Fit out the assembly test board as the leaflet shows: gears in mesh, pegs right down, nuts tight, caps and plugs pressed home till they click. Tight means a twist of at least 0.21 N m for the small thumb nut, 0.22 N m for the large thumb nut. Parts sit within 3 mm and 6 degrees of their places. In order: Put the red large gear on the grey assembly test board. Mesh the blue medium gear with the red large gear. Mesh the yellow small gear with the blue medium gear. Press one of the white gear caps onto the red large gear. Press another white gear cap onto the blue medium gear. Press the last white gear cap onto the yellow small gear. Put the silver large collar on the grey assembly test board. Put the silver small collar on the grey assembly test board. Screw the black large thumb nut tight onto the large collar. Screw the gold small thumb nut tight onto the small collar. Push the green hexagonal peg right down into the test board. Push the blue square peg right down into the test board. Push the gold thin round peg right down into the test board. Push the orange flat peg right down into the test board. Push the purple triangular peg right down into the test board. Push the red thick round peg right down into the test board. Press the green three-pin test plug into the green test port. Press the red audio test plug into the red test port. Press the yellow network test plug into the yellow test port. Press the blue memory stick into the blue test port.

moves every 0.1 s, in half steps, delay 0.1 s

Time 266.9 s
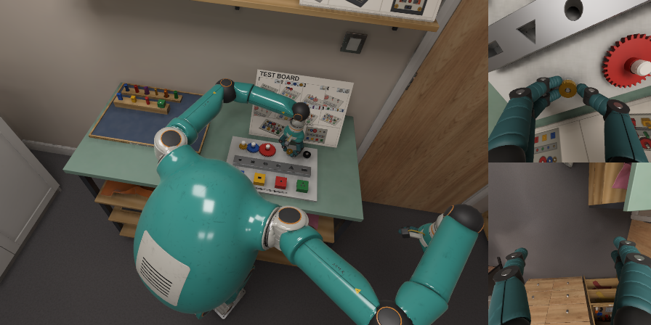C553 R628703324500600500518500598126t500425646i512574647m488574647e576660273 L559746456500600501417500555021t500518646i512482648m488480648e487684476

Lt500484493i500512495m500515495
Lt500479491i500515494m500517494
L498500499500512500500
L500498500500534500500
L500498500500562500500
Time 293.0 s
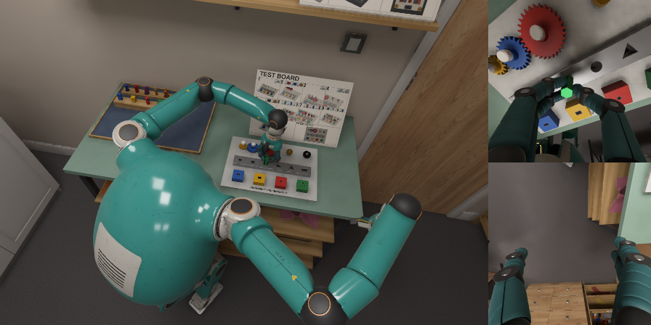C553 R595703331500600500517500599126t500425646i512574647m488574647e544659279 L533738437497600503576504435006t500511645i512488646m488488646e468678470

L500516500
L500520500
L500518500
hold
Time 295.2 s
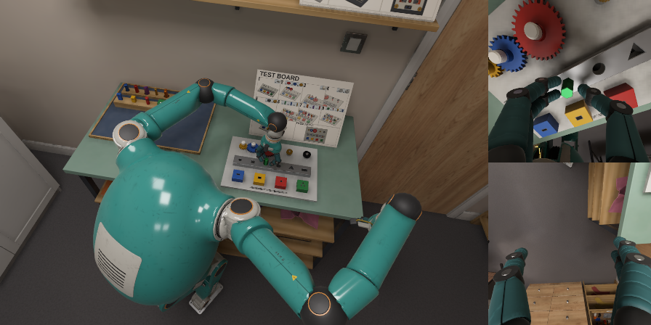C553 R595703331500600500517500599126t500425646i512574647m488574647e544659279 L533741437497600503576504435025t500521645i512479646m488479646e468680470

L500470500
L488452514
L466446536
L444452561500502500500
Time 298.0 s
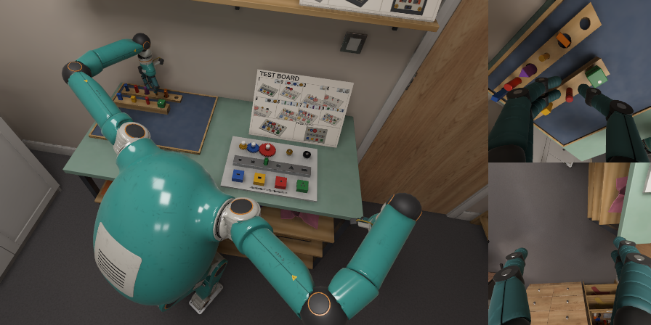C553 R595703331500600500517500599126t500425646i512574647m488574647e544659279 L395727531499600500565501424025t500521645i512479646m488479646e355667469

L389504558500504500500
L391508557502504501500
L397512555
L410518549502502501500
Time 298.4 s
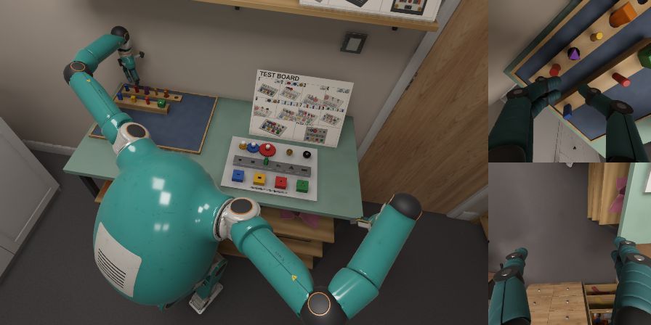C553 R595703331500600500517500599126t500425646i512574647m488574647e544659279 L370728544500600500564500423025t500521645i512479646m488479646e356668470

L432526536
L458526523
L480520512e512504511
L493512505
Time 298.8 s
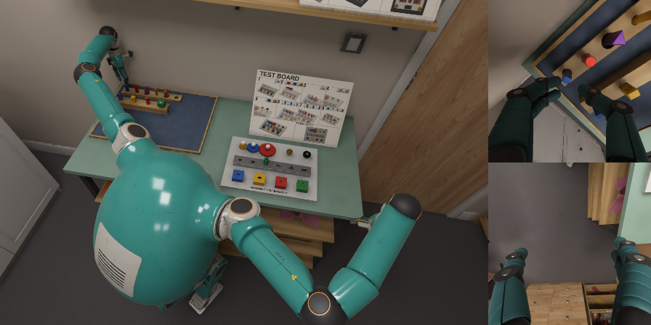C553 R595703331500600500517500599126t500425646i512574647m488574647e544659279 L357733550500600500563500422025t500521645i512479646m488479646e360673476

L501506503
hold
hold
hold
hold
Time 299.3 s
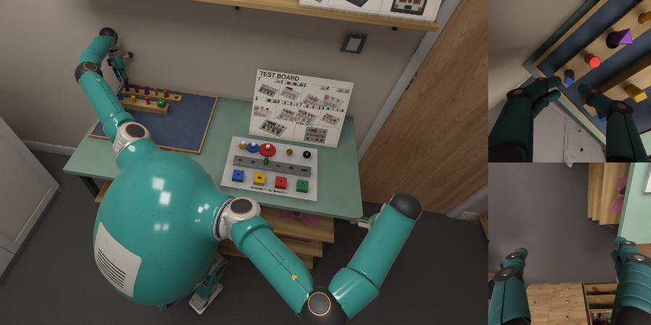C553 R595703331500600500517500599126t500425646i512574647m488574647e544659279 L357735551500600500563501422025t500521645i512479646m488479646e361673476

L498512499500502500500
L498526499
L500530500497502501500
L503528499
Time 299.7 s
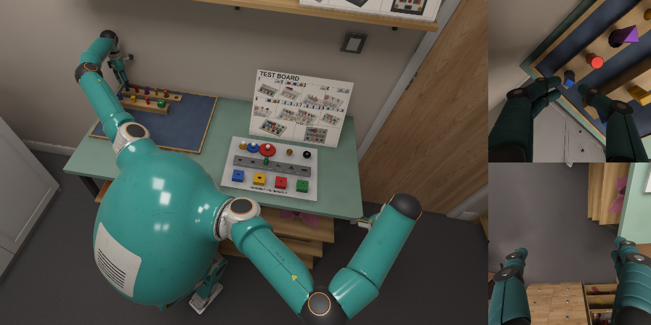C553 R595703331500600500517500599126t500425646i512574647m488574647e544659279 L356738551500600500562500422025t500521645i512479646m488479646e361673476

L501520498
L500510500
L500506500
L500504500
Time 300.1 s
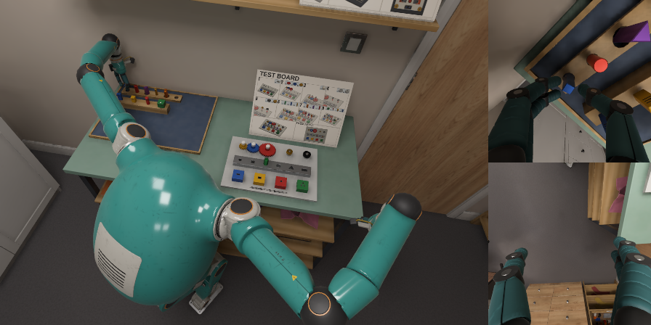C553 R595703331500600500517500599126t500425646i512574647m488574647e544659279 L357742551499600499562500421025t500521645i512479646m488479646e362675477

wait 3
Lt500496500i500504500m500504500
hold
Lt500496500i500504500
Lt500496500i500504500m500504500
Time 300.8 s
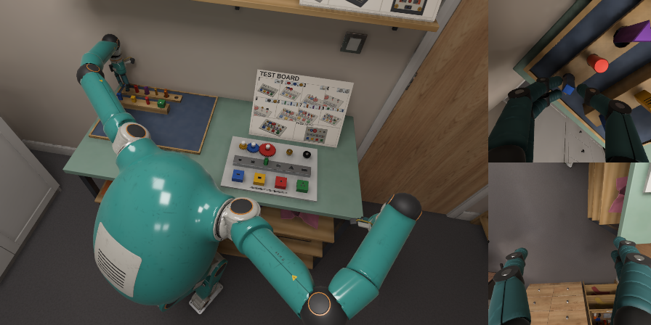C553 R595703331500600500517500599126t500425646i512574647m488574647e544659279 L357742551499600499562500421020t500519645i512482646m488481646e362675477

Lt500496500i500504500
Lt500496500i500504500m500504500
Lt500496500i500505500m500504500
Lt500496500i500505500m500504500
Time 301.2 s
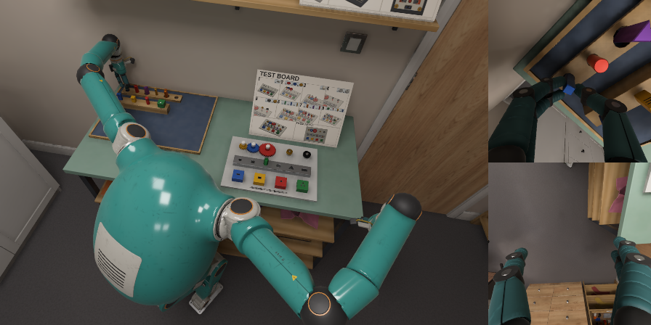C553 R595703331500600500517500599126t500425646i512574647m488574647e544659279 L357742551499600499562500421011t500514645i512486647m488486646e362675477

Lt500501500i500499500m500504500
Lm500504501
Li500500499m500504500
Lm500505500
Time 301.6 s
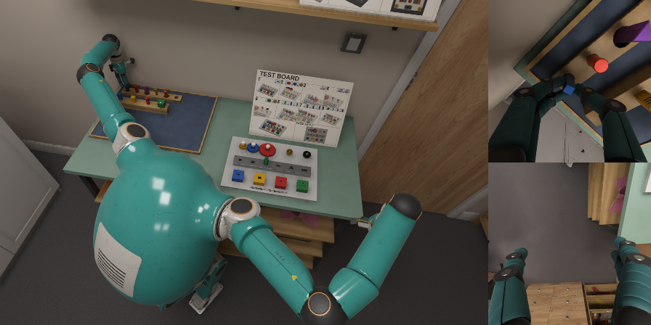C553 R595703331500600500517500599126t500425646i512574647m488574647e544659279 L357742551499600499562500421009t500514646i512486647m488491647e362675477

Lt500499500m500501500
Lt500495499i500504499m500502499
Lt500492497i500507498m500504498
Lt500490496i500508497m500506497
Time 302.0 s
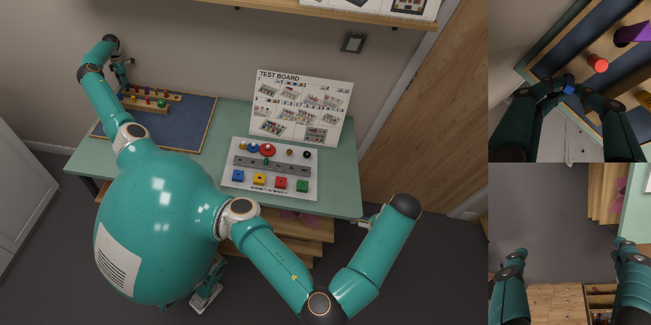C553 R595703331500600500517500599126t500425646i512574647m488574647e544659279 L357742551499600499562500421005t500513645i512487647m488494646e362675477

Lt500492497i500508497
Li500509497
Li500510496
hold
Lt500493497
L500492500
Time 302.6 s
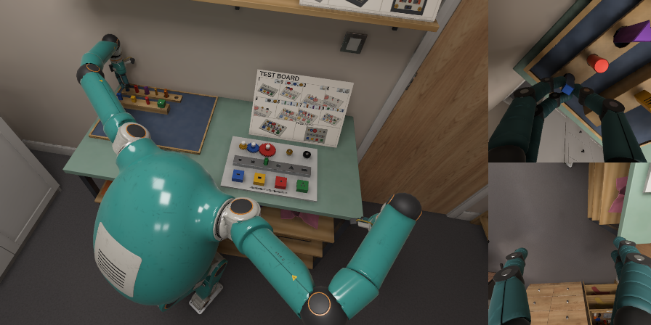C553 R595703331500600500517500599126t500425646i512574647m488574647e544659279 L357742551499600499562500421001t500511645i512487646m488498644e362675477

L500480500
L503462499
L511444497
L534436487500502500500
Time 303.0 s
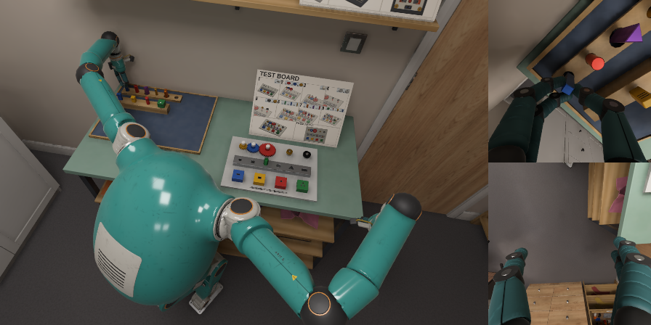C553 R595703331500600500517500599126t500425646i512574647m488574647e544659279 L357738551499600499562500421001t500511645i512487646m488498644e362674477

L566436475500504500500
L593446464501504498500
L608464456501506498500
L613482452500506500500
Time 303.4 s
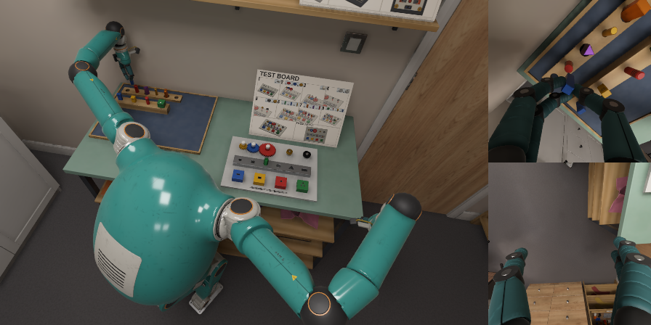C553 R595703331500600500517500599126t500425646i512574647m488574647e544659279 L373723544500600500560501420001t500511645i512487646m488498644e357668471

L616492450500506500500
L615496449501506498500
L617500445501506498500
L615500444501506498500
